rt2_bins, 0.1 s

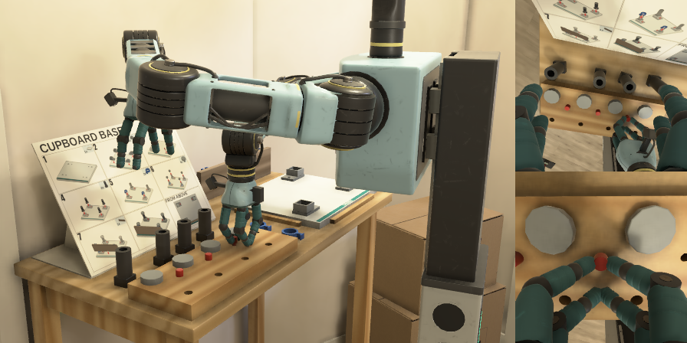R 334 44 20, 0 1 -100, -18 -98 -1, 8, tips 19 -12 130, 19 12 130, -19 5 130, -19 -5 130. L 514 124 207, 0 0 -100, 0 -100 0, 112, tips 19 66 131, 19 -66 131, -19 -66 131, -19 66 131. Base. Camera -163 1160 512, 37 -89 -27, -92 -38 0

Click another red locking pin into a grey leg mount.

0 130 120 142 128 128 119 255 128 126 129 128 131 130 128 131 130 128 125 130 128 128 128 128 128 128 0 128 128 128 128 128 128 128 128 128 128 128 128 128 128 128
